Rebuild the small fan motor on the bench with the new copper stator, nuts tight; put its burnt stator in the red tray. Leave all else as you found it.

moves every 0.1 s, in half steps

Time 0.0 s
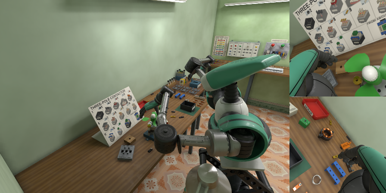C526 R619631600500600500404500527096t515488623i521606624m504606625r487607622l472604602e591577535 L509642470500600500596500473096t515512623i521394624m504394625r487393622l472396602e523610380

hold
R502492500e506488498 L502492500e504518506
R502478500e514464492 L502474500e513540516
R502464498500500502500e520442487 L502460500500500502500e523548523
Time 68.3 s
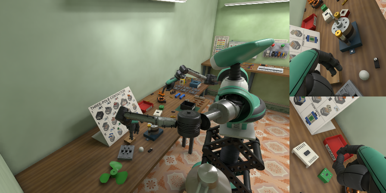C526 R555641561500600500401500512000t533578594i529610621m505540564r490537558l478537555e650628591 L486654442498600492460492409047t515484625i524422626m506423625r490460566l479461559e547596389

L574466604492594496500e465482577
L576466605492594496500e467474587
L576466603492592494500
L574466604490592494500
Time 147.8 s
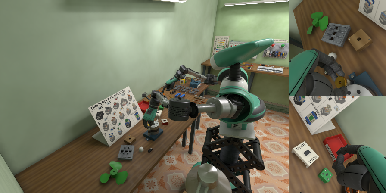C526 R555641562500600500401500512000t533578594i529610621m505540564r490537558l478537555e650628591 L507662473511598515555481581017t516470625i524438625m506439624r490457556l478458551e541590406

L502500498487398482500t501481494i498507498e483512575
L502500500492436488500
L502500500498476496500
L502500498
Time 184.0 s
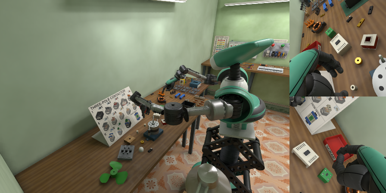C526 R555641562500600500401500512000t533578594i529610621m505540564r490537558l478537555e650628591 L502659503498600500455499411035t514478624i524429625m506428625r490460566l478461559e538605421

L540408439502428498500e525446357
L548420432502418498500e541454360
L552438428502412496500e554462372
L548462434502418496500e554478396
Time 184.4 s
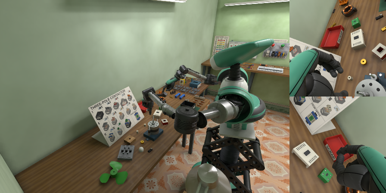C526 R555641561500600500401500512000t533578594i529610621m505540564r490537558l478537555e650628591 L510644489498600500512501401035t514478624i524429625m506428625r490460566l478461559e546595392

L540490449502434496500e545492426
L525504467500456496500
L512506486500478498500
hold
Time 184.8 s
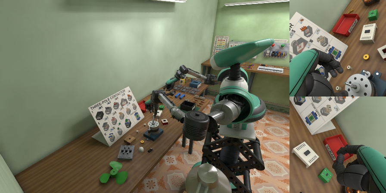C526 R555641561500600500401500512000t533578594i529610621m505540564r490537558l478537555e650628591 L515644483499600501538501407035t514478624i524429625m506428625r490460566l478461559e552594381

hold
hold
L498522502498502498500
L498544502
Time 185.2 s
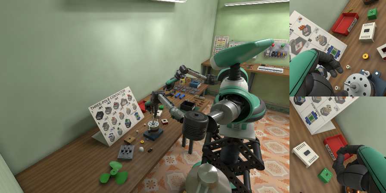C526 R555641562500600500401500512000t533578594i529610621m505540564r490537558l478537555e650628591 L515646483500600500538500407035t514478624i524429625m506428625r490460566l478461559e552594381

L498560504498502498500
L496560504
L498554502
L500544500
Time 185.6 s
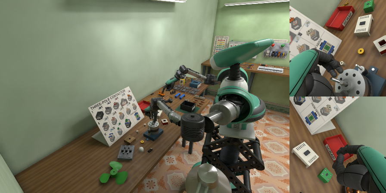C526 R555641562500600500401500512000t533578594i529610621m505540564r490537558l478537555e650628591 L514658484501600499537499407035t514478624i524429625m506428625r490460566l478461559e551598383

L502534500
L502528498
L500516498
L500506500
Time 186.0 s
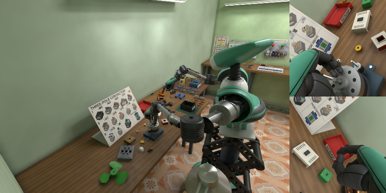C526 R555641562500600500401500512000t533578594i529610621m505540564r490537558l478537555e650628591 L515664484501600499537499407035t514478624i524429625m506428625r490460566l478461559e550599383

hold
hold
Lt501497500i499502500m501503500
Lt501495500i499505500m501505500
Lm500505500
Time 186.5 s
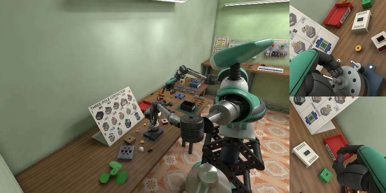C526 R555641562500600500401500512000t533578594i529610621m505540564r490537558l478537555e650628591 L515664484501600499537499407030t515476624i524431625m507431625r490460566l478461559e550599384

Lt500496500i500505500m500505500
Lt500496500i500504500m500505500
Lt500496500i500505500m500505500
Lt500501500i500505500m500506500
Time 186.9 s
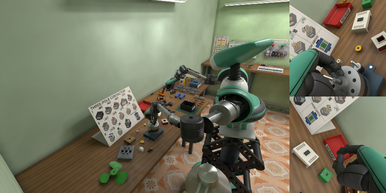C526 R555641562500600500401500512000t533578594i529610621m505540564r490537558l478537555e650628591 L515664484500600499537499407021t515472625i523436625m507436626r490460566l478461559e550599384

Lt500499500i500501500m500502499
Lt501491498i500502499m500504498r500500499l501500499
Lt501481495i499505498m499506497r500500497l501500497
Lt502476492i499509497m499510496
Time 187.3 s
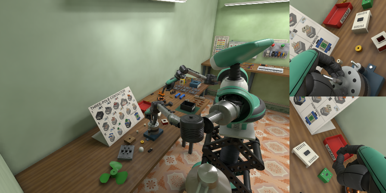C526 R555641562500600500401500512000t533578594i529610621m505540564r490537558l478537555e650628591 L515664484501600499537499407019t515472625i524438625m507437626r490460565l479461559e550599384

Lt502479493m499511495r500500497l501500497
L500500500t502479493i498510497m500512495r500500497l501500498
Ll500500498
Lt501479493r500500497l500500498
hold
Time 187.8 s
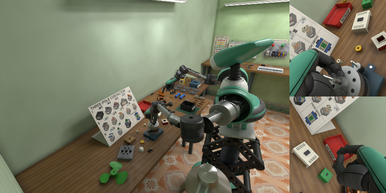C526 R555641562500600500401500512000t533578594i529610621m505540564r490537558l478537555e650628591 L515664484500600499537499407017t515470624i523438625m507437625r490460560l479461554e550599384

Rt499493508i499499501m500499504 Lr500499497l500499498
Rt497473524i497498502m500498522r500501501
Rt490438531i496497502m500526552r500500502l501501501
Rt486427522i496496502m501560555r500501505l501501503 Lr500499498l500499499
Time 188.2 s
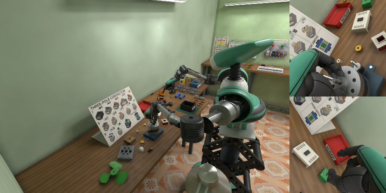C526 R555641562500600500401500512025t528538624i526608623m505548605r490538560l478538555e650628591 L515664484500600499537499407017t515470624i523438625m507437625r490459558l479460552e550599384

Rt485436505m501559535r500502507
Rm501544509
Rm500519499l500500501 Lr499499499l500499499
Rl500500501
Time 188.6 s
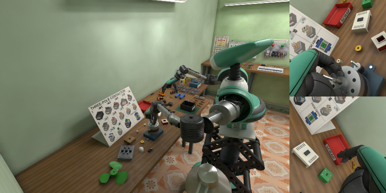C526 R555641562500600500401500512096t515489623i524606624m506605625r490540566l478538558e650628591 L515664484500600499537499407017t515470624i523438625m507437625r490458556l478458551e550599384

hold
Rl501501501
hold
Rl500501501
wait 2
Rt500503501i500497501m500497500 L500476500e502486498
R500498500 L500452500
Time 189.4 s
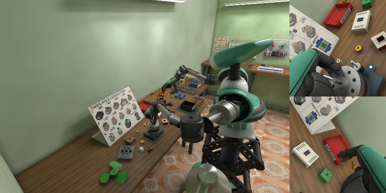C526 R555641562500600500401500512096t515488623i524605624m506606625r490540566l478539559e650628591 L515663484501600499537499407017t515470624i523438625m507437626r490458556l478458551e550599383

Rt500502501 L500436500
L502436500
R500498500 L500432500
R498498496 L498428496500502500500
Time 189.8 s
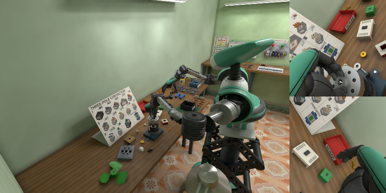C526 R555640562500600500401500512096t515490624i524603625m506604625r490540566l478539559e650628591 L515649484500600499537499407017t515470624i523438625m507437626r490458556l478458551e551595383

R487498474496500500500 L485420482500508500500
R474500449492500502500 L471420465500516500500
R459500423488500502500 L448440438500528500500
R451502406486500502500 L431468416500538498500e508498488
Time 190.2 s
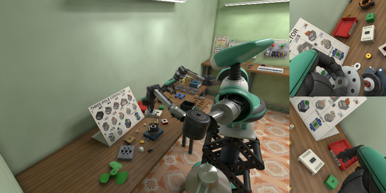C526 R550640552499600495401500512096t515490624i524603625m506604625r490540566l478539559e642630588 L509634477500600499526499403017t515470624i523438625m507437626r490458556l478458551e553593381

R446502398484502503500 L421484405500542498500
R444502396482502503500 L419484405500542500500
R446500398482500503500 L421484407500544502500
R448502398482500503500 L423484407500544502500
